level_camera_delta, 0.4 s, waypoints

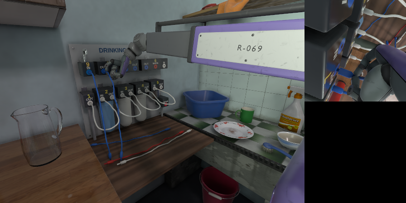R -235 68 699, -97 10 -24, 10 100 2, 0, tips 18 40 103, 19 55 104, 7 33 70, -8 29 63, -17 31 56. Base. Camera 462, -1 31 95, 100 3 0

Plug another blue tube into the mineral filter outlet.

R492500509500500500500t503523483i506478480m500500500r500500498l500500501 B500500500
